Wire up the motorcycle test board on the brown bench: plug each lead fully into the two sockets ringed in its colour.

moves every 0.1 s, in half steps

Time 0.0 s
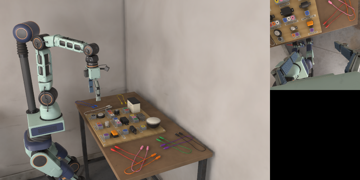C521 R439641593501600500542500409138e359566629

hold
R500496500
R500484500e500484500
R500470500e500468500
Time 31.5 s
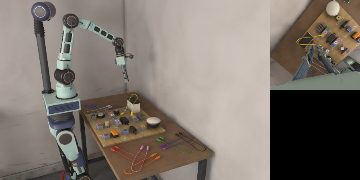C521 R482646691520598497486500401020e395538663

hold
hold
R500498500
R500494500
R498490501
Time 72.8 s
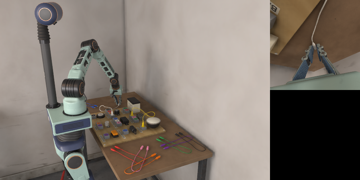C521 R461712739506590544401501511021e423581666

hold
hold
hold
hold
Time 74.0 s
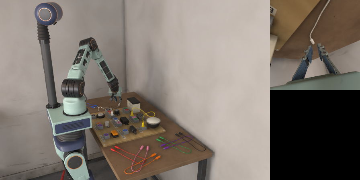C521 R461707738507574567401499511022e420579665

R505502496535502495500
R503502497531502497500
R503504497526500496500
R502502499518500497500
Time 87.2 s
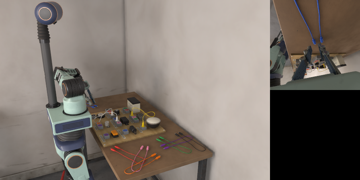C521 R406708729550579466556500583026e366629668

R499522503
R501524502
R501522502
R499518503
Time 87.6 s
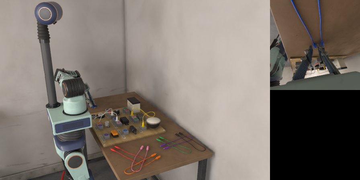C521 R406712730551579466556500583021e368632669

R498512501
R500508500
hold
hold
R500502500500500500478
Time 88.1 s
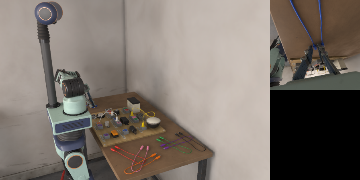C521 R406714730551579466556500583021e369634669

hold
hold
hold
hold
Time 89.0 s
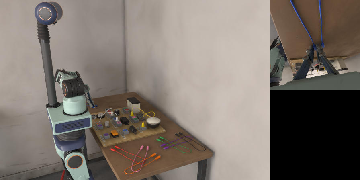C521 R406713730550579466556500583010e368633669

R503444497507494508500
R507426491510490515500
R517412476512488521500
R529410465514486525500e471362453
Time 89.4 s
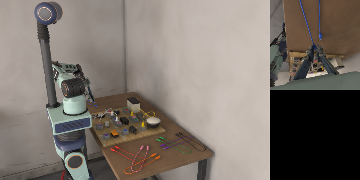C521 R408698727543587475551500586010e358615662

R541416452514486525500e503340452
R546430441511486524500e529348452
R550446440510486526500e536374456
R550464440510486526500e546398463
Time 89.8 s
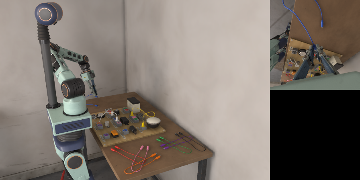C521 R417683716526596489540499592010e361582652

R550480442510486526500
R550494440508486527500
R550498440509486529500
R550500442509486529500
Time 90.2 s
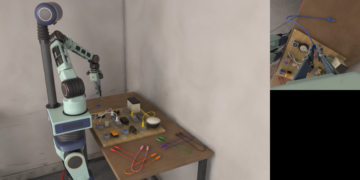C521 R428680703507600499530499595010e377564646

R551500444506486528500
R551502444505484528500
R550502442505484530500
R550502442505486530500
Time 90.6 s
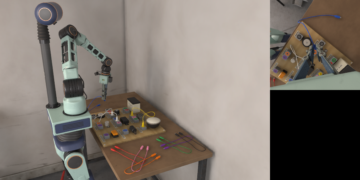C521 R440681690485599504520499598010e398556644

R549502444505486528500
R549502444503484529500
R550502442503484529500
R551504444501486530500
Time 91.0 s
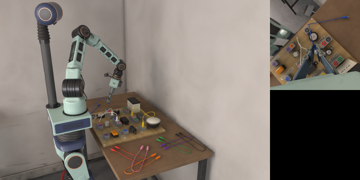C521 R451681677463593504508499600010e417558647

R549504444501486530500
R547506445501484530500
R543514451501486530500
R537526458499486530500
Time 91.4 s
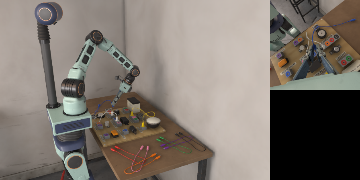C521 R461683665443582499497499600010e436567652

R527542470497486531500
R520554479496486529500
R513556489497486525500
R505548496497488520500
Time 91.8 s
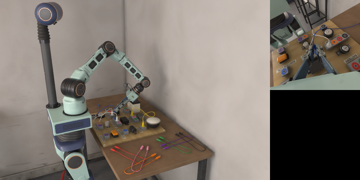C521 R466693660427567490486500599010e453587657

R502534499499494513500
R500520500500498506500
R500508500
hold
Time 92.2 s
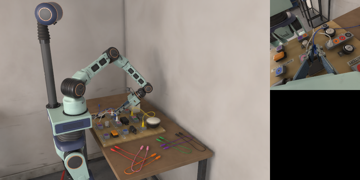C521 R466698660423562487483500599010e458594658

hold
hold
R502506499501498502500
R502510499501498504500
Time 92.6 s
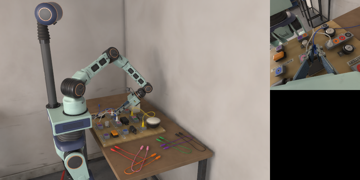C521 R466699660423562487483499599010e458595658

R502512499
R500512500
R500512500
R500512500
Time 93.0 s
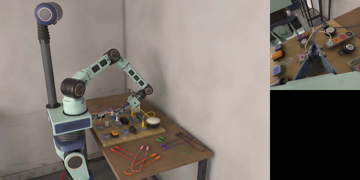C521 R466701660422561487482499598010e459597658

R500516500e498516507
R500520500
R500522500
R500522500
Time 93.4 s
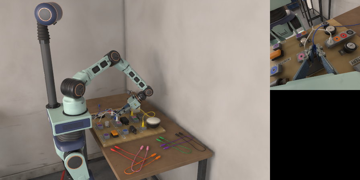C521 R466704660421560487482498598010e460600659

hold
R500514500
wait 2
R500506500
R500498500
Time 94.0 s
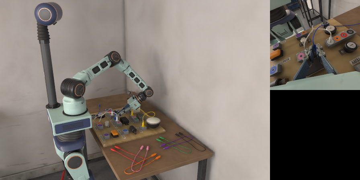C521 R466704660421560487483499598010e460601659

R500496500
hold
hold
R503496501500500500511
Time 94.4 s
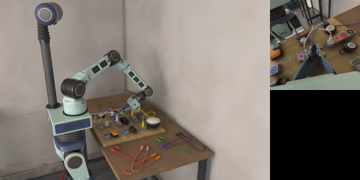C521 R466704660422562487483499598010e459599659

hold
hold
hold
R500500500
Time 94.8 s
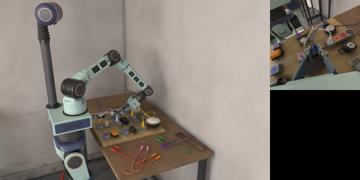C521 R466704661422562487483499598022e459599659

R504494500
R511476502
R518452502
R517434504501496497500
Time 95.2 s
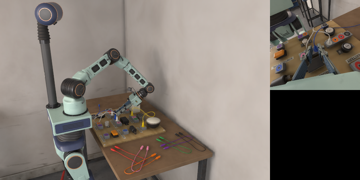C521 R469696661423562487482499598022e459596658

R514424508502490493500
R503432514503482486506
R492452523505476479500
R478470537508472476500
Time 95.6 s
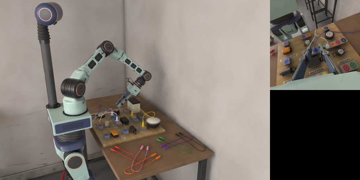C521 R469683665434572479468499595028e450583657

R467486547508472477500
R463494555509472479500
R462496558511472479500
R461496560513472478500
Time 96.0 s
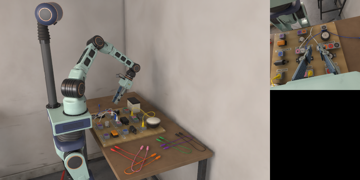C521 R462682676450582473450499587028e434575659

R460498558513474478500
R460498558515472479500
R459498559518472480500
R459496555517472483500
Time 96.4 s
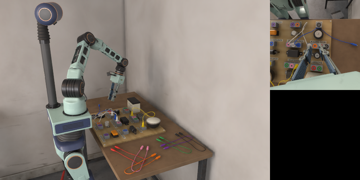C521 R452681690472593475431499573028e419569658

R462496556519472482500e438482490
R460498558519474484500e431488493
R460498556519474484500e434488491
R461498554522472485500e447486484
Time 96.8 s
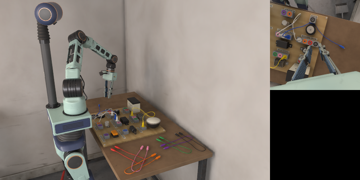C521 R443681703488598485418499557028e406566656

R462498556523472487500e446488482
R461498554523474487500e449492485
R462498556524472489500e461490483
R463500553524472491500
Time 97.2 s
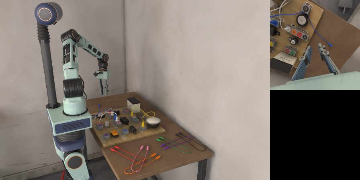C521 R435680715499600501407499538028e395564653

R463502553524472491500
R461508554525472492500
R462522551526474494500
R466542550526472496500
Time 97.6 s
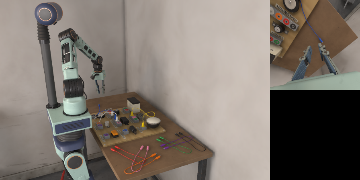C521 R426683726503598519402499518028e392562650

R470560544526472496500
R476572533527472498500
R481576522526472501500
R490562513524476501500
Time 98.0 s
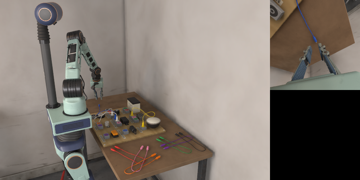C521 R421697733499593536400500499028e403565655

R497544503518482502500
R501532497514486503500
R499524498512488504500
R503514501510492503500e607528488
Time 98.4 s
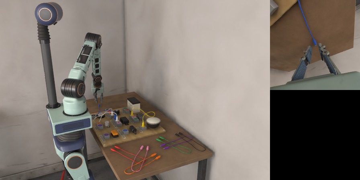C521 R421705733495589546401500487028e431569655

R501508502505494502500e568522493
hold
hold
hold
hold
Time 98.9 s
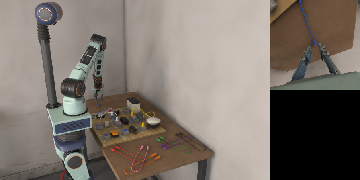C521 R421706733493588547401500485028e439571654

R500508500503500501494
R497516499504500500500
R499522498504502500500
R498524501504500500500
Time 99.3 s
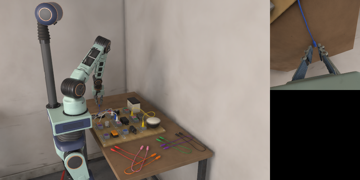C521 R421709733493587549401500485022e447576654

R498522501504500500500
R500516500
R500512500
R500508500
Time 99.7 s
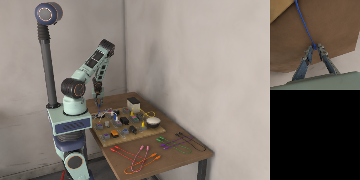C521 R421713733493586551401500485022e452581654

hold
hold
hold
R500502500500500500478
hold
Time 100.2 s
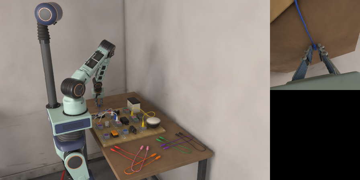C521 R421714733493586551401500485020e453582654

R500502500
hold
hold
hold
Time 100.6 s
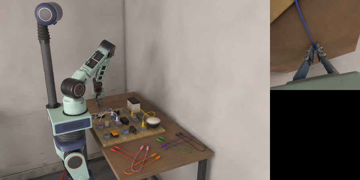C521 R421714733493586551401500485011e453582654

hold
hold
R500488500
R500472500
R500450500497502499500
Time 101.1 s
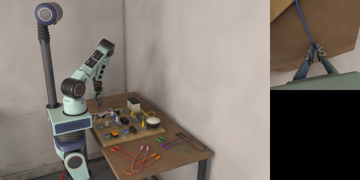C521 R421711733493586551401500485010e451579653

R500436500494504500500
R499444498493506498500
R499466498493508498500
R499480498493508498500
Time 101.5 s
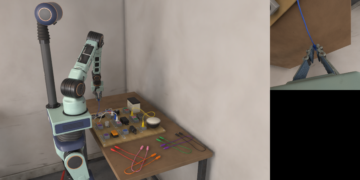C521 R421700732495588548401500489010e432566651

R500474504494508500500e363474506
R500470504495506498500e367482500
R500468504495506498500e395490496
R504472499493508498500e422494492
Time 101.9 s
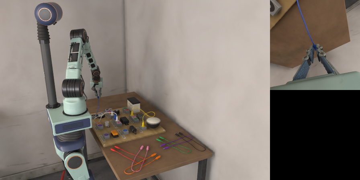C521 R420694733496590544400499494010e407561651

R511456489489514498500
R515432477482522498500
R523414459478526498500
R533412442477528501500
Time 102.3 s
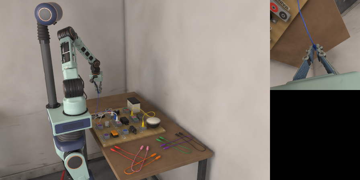C521 R423680728502594534400499508010e390558645

R541424435475528503500
R543436429474526504500
R541454428474526504500
R541472428476526505500
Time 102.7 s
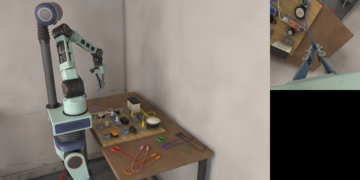C521 R431665713504599516404499528010e387554638

R543488429477526507500
R543500429478526509500
R542504430478526511500
R543504428478526511500
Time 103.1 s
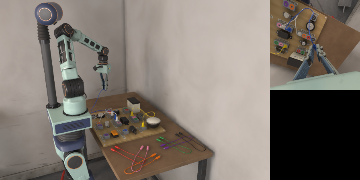C521 R440664698499600500412499547010e390554639

R543502428478526511500
R542502426479528512500
R541502428482526514500
R541502428482526515500
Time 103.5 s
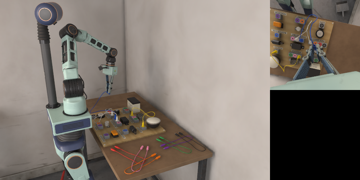C521 R449665682488598487423499564010e397555643

R541502428482526515500e539518530
R541504428482526515500
R543504428483526517500
R544502425486526518500
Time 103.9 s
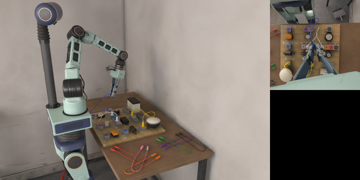C521 R459665666472594479438499578010e408559649

R542502426486524518500
R541502424486526518500
R541504428488526518500
R542504426488526520500
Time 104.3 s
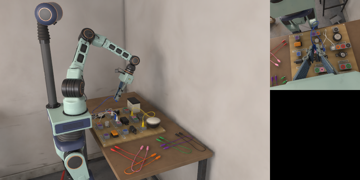C521 R468666649454586477454499589010e424564652

R541510424491526521500e586542512
R541518424491526521500
R540536422491526521500
R539554425493524520500
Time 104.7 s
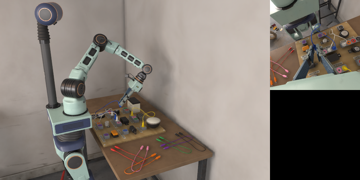C521 R477670632437576482473500596010e445574653

R535570431495526521500
R532578440497526520500
R524578452497526520500
R516574464499526520500
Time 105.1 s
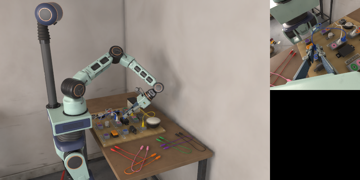C521 R484686619422563494492500600010e469594648

R510566477499524520500
R506552487500522517500
R500536496500514511500
R499522498501508504500
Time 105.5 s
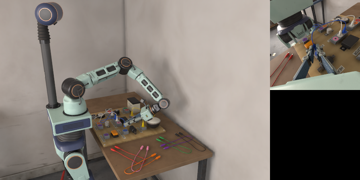C521 R485698615415552507508500600010e481608640

R500510500
hold
hold
hold
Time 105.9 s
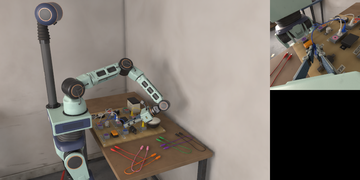C521 R485699615415552508509499600010e482609639

R503504503496500501500
R504510505493500503500
R504512505
R503510501
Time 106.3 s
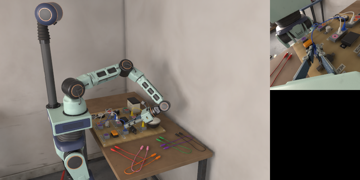C521 R486701616414551506509503600010e482612640

R502510499
R500512500
R500516500
R500520500
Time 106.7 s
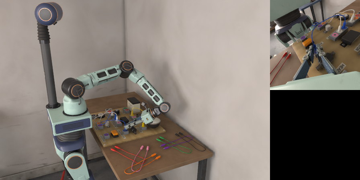C521 R486703616414551507509503600010e483614639

R500522500
R500522500
hold
R498514501499500496500
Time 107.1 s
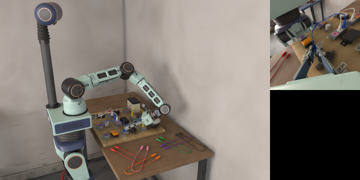C521 R486705616413550507510503599010e484616638

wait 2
R500506500
R501498502
R501496502
hold
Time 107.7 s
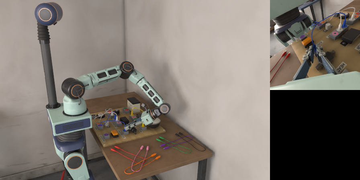C521 R486705616414551506510503599010e483614639

hold
R500496500500500500511
hold
R502500499
